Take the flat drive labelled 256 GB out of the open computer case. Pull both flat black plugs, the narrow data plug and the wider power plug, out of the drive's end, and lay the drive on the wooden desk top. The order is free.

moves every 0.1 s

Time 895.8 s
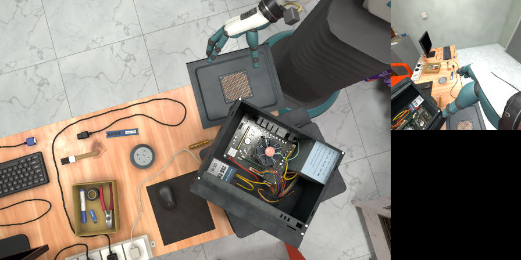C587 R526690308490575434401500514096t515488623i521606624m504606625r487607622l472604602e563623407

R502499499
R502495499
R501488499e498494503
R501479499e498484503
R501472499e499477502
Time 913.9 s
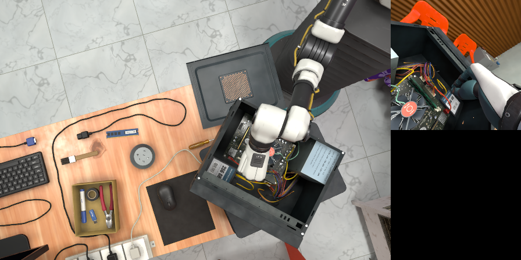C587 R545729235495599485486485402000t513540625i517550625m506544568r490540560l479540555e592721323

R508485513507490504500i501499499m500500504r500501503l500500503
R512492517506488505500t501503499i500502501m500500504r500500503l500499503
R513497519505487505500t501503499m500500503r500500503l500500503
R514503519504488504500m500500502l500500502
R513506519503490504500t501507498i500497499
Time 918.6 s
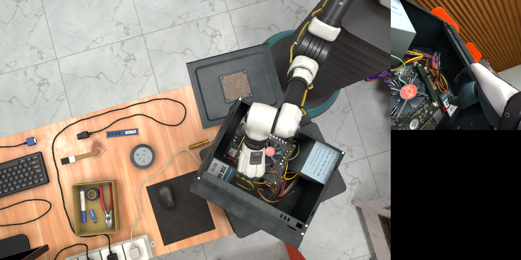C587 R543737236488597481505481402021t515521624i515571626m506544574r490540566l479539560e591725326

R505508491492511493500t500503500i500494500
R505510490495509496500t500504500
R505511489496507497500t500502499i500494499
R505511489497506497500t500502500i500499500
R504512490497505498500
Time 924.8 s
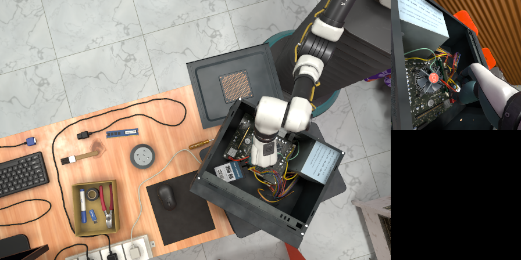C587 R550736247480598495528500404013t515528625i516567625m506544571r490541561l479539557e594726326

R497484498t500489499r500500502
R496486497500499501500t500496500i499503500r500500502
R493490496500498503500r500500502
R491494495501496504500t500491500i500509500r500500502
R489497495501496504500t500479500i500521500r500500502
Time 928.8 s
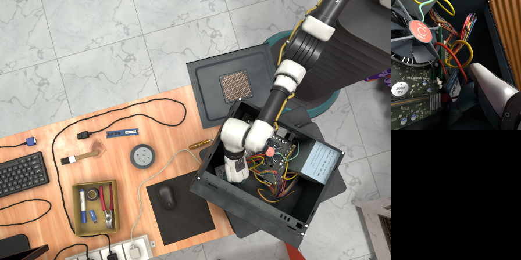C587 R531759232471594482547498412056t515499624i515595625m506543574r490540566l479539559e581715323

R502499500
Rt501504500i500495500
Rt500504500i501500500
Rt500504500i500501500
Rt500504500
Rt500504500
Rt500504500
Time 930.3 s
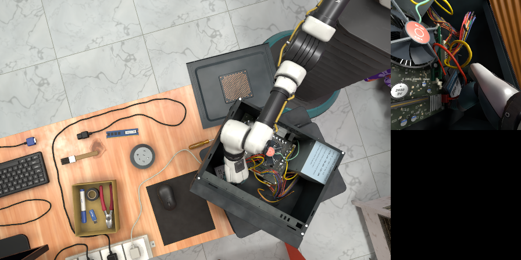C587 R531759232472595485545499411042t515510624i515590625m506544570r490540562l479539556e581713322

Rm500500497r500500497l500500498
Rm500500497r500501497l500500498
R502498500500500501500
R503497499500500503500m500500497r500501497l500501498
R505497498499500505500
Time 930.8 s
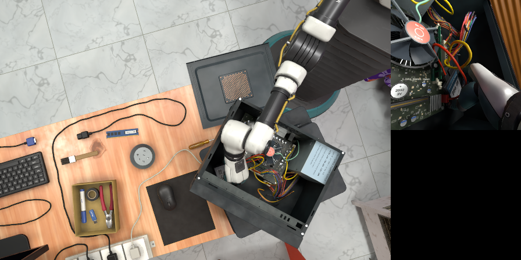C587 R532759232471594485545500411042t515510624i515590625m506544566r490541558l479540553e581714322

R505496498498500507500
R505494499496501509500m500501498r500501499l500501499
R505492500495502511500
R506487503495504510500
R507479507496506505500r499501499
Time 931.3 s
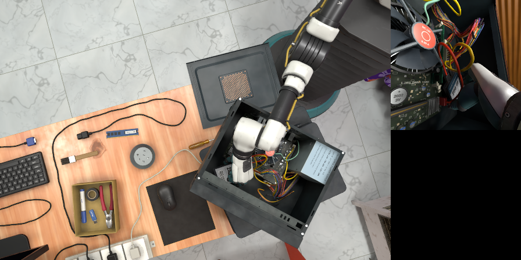C587 R533757231458589480543501410042t515510624i515590625m506545563r490542556l478541551e588722325

R506472511498506500500
R505469513501504496500
R504469511503502495500
R502469508503500496500
R502471504
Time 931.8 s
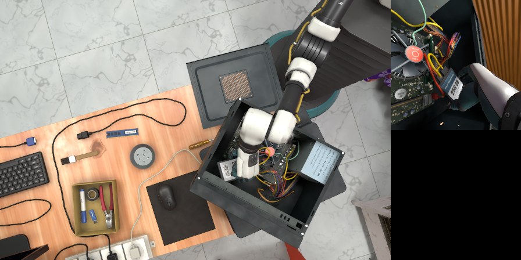C587 R535744236459589483537499407042t515510624i515590625m506545563r489542556l478541551e589723325

R502471502501500499500
R502473501
R502475501
R502481500
hold
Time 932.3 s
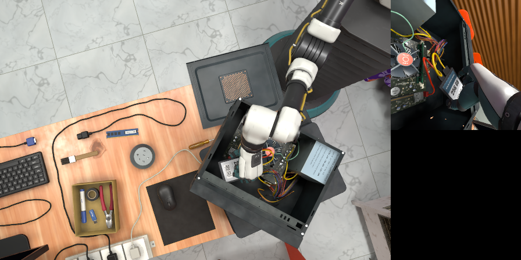C587 R535731237460590484537500407042t515510624i515590625m506545563r489542556l478541551e587718322

hold
hold
hold
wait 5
R503490502499499501500t501525496i502474498r500501500
R504482505498499503500t501527496i502472498
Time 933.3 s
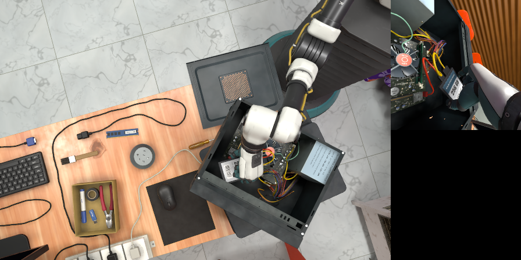C587 R535729237460590484537500407042t515510624i515590625m506545563r490542556l478541551e587718322

R505472508497499506500
R505467510497499508500t502527496
R505460509496498509500
R504458507496498510500
R503458504496498511500
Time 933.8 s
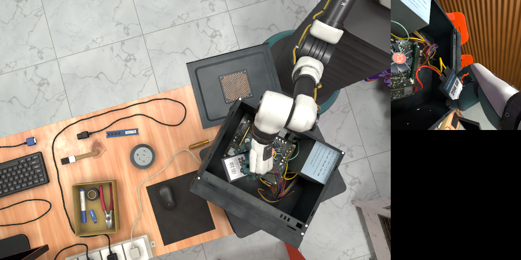C587 R536713241449583477540499408042t515510624i515589626m506545563r490543556l478541551e590718321

R503460501495498511500
R502464500496498510500
R502466501496499510500
R502470501496499509500
R502474500497499508500
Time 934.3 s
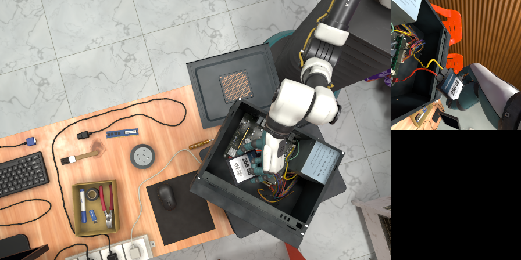C587 R536695241436570469543500410042t515510624i515589626m506545563r490543556l478541551e592714317

R501477500498499506500
R502480500498499505500
R504484500
R505485498
R506485497
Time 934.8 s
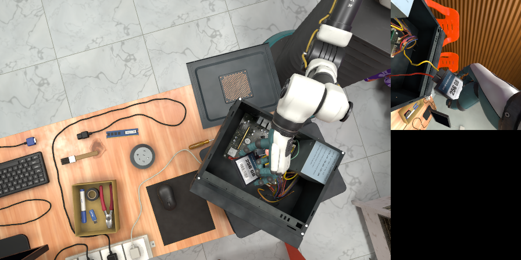C587 R536686240431565467544500410042t515510624i515589626m506545563r490543556l478541551e593710314

R506486497
R506486498
R506486498
R506486498
R506485497
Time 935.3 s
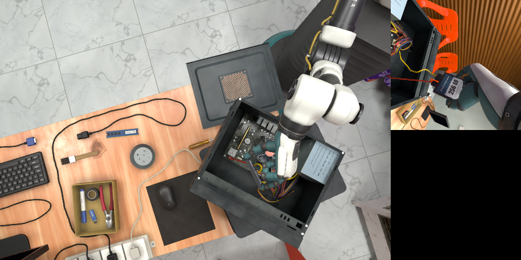C587 R538681239431565467544500410042t515510624i515589626m506545563r490543556l478541551e594705312

R506484497
R506484498
R505490500
hold
R501499500
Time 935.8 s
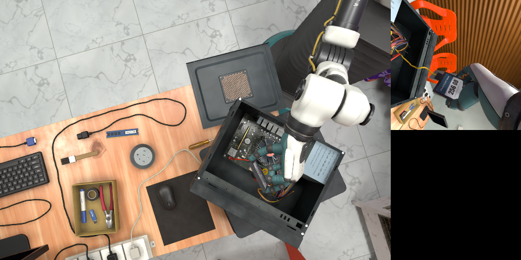C587 R540675238431565467544500410042t516510625i515589626m506545563r490543556l478541551e594702310

hold
hold
hold
hold
hold
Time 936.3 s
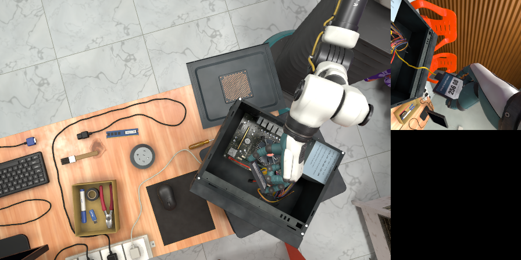C587 R540676237431565467544500410042t516510625i515589626m506545563r490543556l478541551e594702310

hold
hold
hold
hold
R506496498499496500500
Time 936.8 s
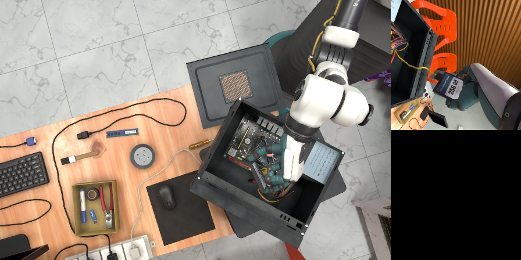C587 R540676237431565467544500410042t516510625i515589626m506545563r490543556l478541551e594702310

R511494496499492501500
R514493494500489501500
R515493493500487500500
R515492492500487500500
R515492493500487500500
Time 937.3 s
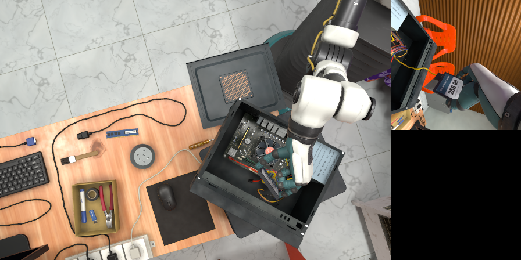C587 R546673234438564454560500420042t516510625i515589626m506545563r490543556l478541551e592700310

R514490493500489500500t500528495
R513489494500492500500
R512487495500495500500
R510486496
R509485497499499500500
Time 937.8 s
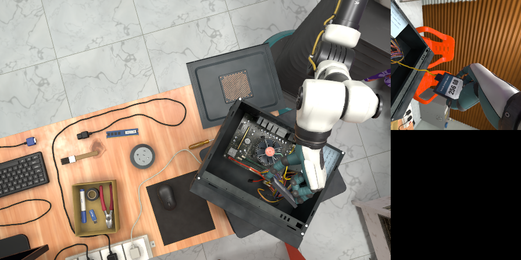C587 R551668230445564447569500428042t515511624i515589626m506545563r490543556l478541551e592695308

R508487497
R508487498
R507486498
R507486499
R506488500
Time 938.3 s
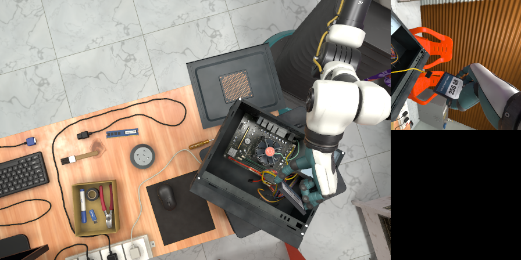C587 R554662228445564446569500428042t515511624i515590626m506545563r490543556l478541551e593691306

R504495500
hold
hold
R502498500
hold
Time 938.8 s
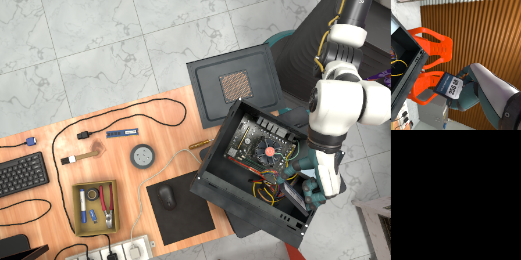C587 R555662228445564446570500428042t515511624i515590626m506545563r490543556l478541551e593690306

hold
hold
hold
hold
R494505504500502497500
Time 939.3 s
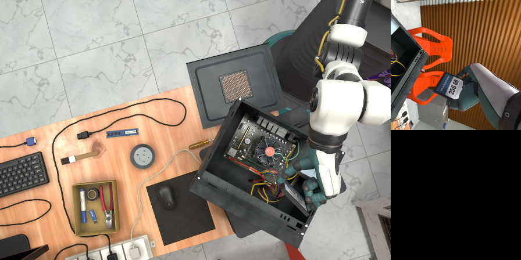C587 R555662228445564446569499428042t515511624i515590626m506545563r490543556l478541551e593690306

R486512508499505494500
R476519513498508492500t502527496
R471523515497510490500
R467526517496512488500
R465528518496513487500
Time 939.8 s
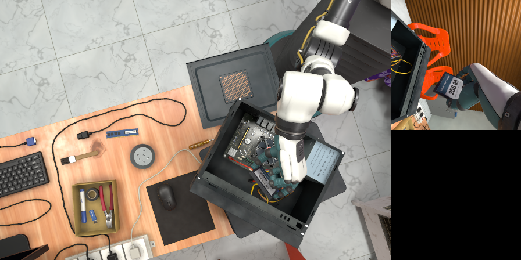C587 R540674235449571452555485418042t515510624i515589626m506545563r490543556l478541551e585699312

R464529518496513487500
R464529518496513486500
R464529519496513486500
R464529519497513487500
R464529519497513487500
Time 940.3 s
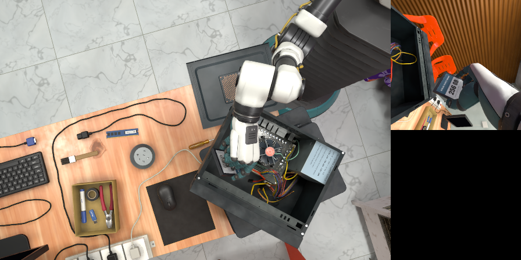C587 R521690245457580459530469410042t515510624i515589626m506545563r490543556l478541551e573711325

R463529518496513486500
R463529519496513487500
R463529519496513487500
R465526518496513487500
R466522517496513487500
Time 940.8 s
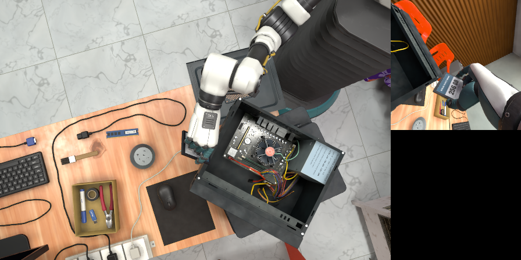C587 R504704253467586461503460408042t515510624i515589626m506545563r490543556l478541551e562717340

R468517516496513487500
R471514515496512487500
R473511515497512488500t503527495
R476509514497511489500
R479507512497510490500
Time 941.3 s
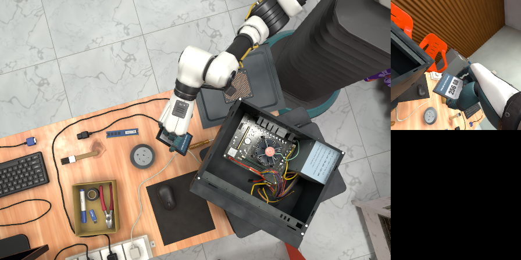C587 R487713261480590462472457414042t516511624i515589626m506545563r490543556l478541551e556716348

R481506510497509491500
R484505508498508492500
R486504508498507494500
R488504507499505495500
R491503506499504496500
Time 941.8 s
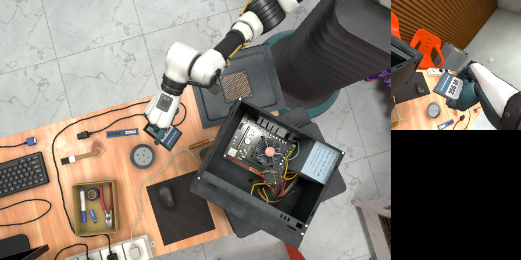C587 R479717265487591461456459420042t516511624i515589626m506545563r490543556l478541551e553713350

R495500504499503497500
hold
hold
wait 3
R502500500
R502504500e499505500
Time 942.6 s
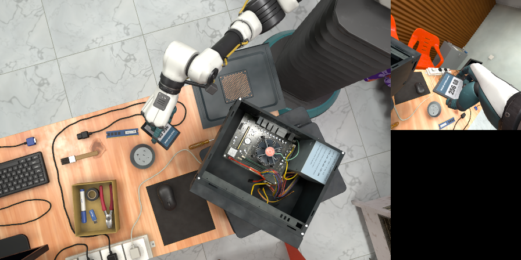C587 R478717265488591460454459421042t516511624i515589626m506545563r490543556l478541551e552713350

R502509501e499510500
R502514501e498516500
R501515501e498518500
R502519500e498521500
R502522500e498523501
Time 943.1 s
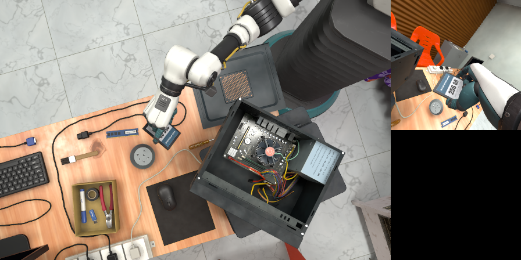C587 R478725265488591460454460421042t516511624i515589626m506545563r490543556l478541551e552721350

R502523500e498524501
R502522501e498524501
R502520501e497522500
R502517501e497521500
R502517500t500527496e497521500
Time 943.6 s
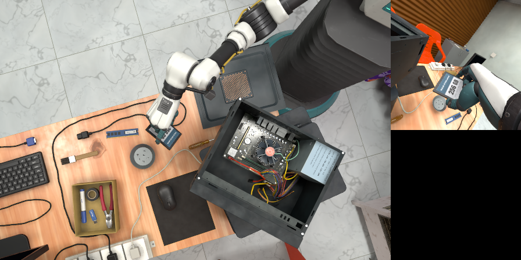C587 R478738265488591461454460421042t516511624i515589626m506545563r490543556l478541551e552734351

R501517500500500500500e497521499
R501520500e497522500
R501519501e497523500
R502520501e497524501
R502519501e496524501
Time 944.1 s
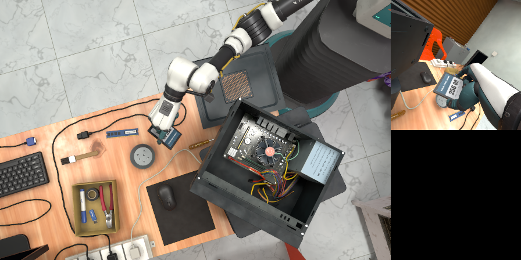C587 R478749265488591461454460421042t514510624i515589626m506545563r490543556l478541551e551746351

R502519501e496524500
R501519500t503527496e496524500
R501521500501500500500e496524500
R502521500e496524500
R502519501e496524501
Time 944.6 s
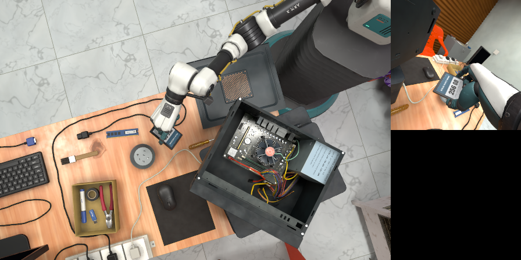C587 R478760265488592461454461421042t515510624i515589626m506545563r490543556l478541551e549759351

R502518501e495524502
R501520501e495525502
R501520500e495525502
R501521500e495526502
R502520500e495526502
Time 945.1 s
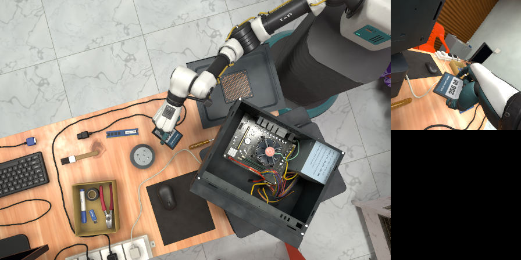C587 R478772265488592461454461421042t515510624i515589626m506545563r490543556l478541551e547772352

R502520500e494526502
R502520501e494526502
R501520501e494526503
R501520501e494526503
R501518500e493525502
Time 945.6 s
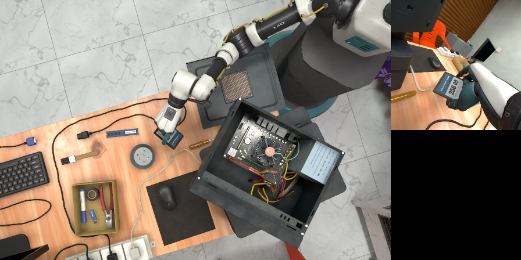C587 R478783265488592462454461421042t515510624i515589626m506545563r490543556l478541551e545786354

R502519500e493526503
R502519500e493526503
R502519500e493526503
R501517501e492525504
R501514501499500500500e491524503
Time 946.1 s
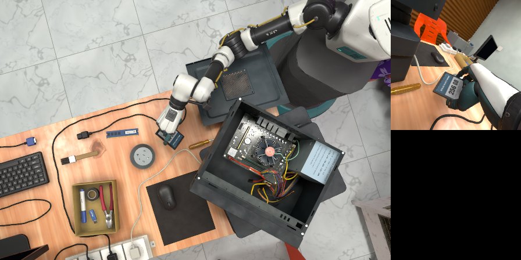C587 R478793265488591461454461421042t515510624i515589626m506545563r490543556l478541551e541799355

R501509501e491520503
R502504501e494513501
Re497505500
R502497501
hold
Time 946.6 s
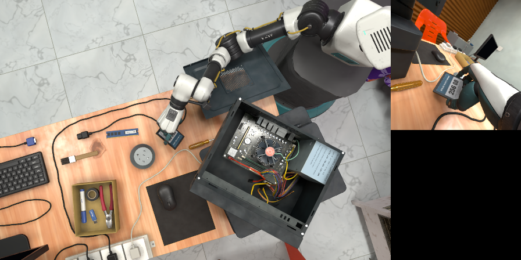C587 R478796265488591460454460421042t515510624i515589626m506545563r490543556l478541551e538805356

hold
hold
hold
R498500498501500496500
R495500496503499491500
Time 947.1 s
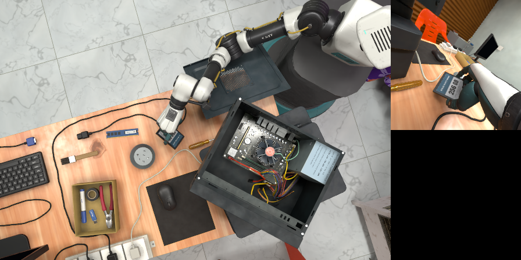C587 R478797265490592461453461421042t515510624i515589626m506545563r490543556l478541551e538804355

R492499494505499487500
R490499494506499484500
R490499493506499483500
R490499493506499483500
R491499493506500483500
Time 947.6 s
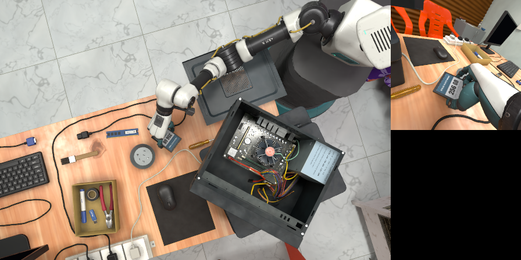C587 R474797262517594470447483417042t515510624i515589626m506545563r490543556l478541551e535793339

R491500494505500484500
R493506496504499488500
R496514497503499492500
R499519499502500496500
R501519500
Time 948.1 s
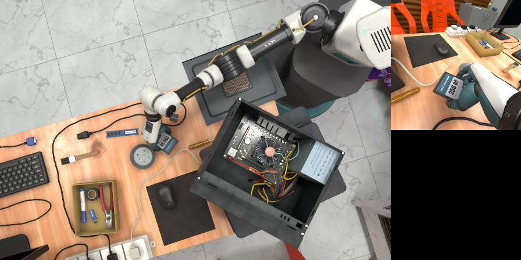C587 R471801260535591476446499416042t515510624i515589626m506545563r490543556l478541551e534778329

R502516501
R502512501
R502506501
hold
R502498501500500500500
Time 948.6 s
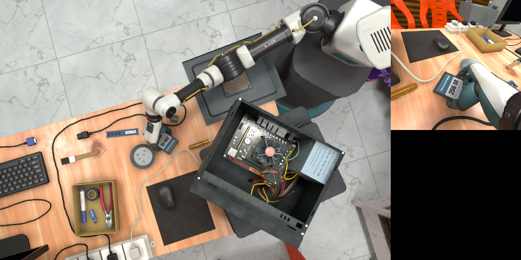C587 R471808260535591477446499416042t515510624i515589626m506545563r490543556l478541551e535782330

hold
hold
hold
R502499500
R503501500
R503503501
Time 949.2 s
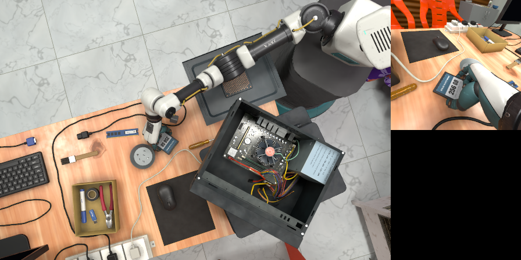C587 R471808259535591477446499416042t515510624i515589626m506545563r490543556l478541551e535781329

R503504502
R502498501
hold
hold
hold
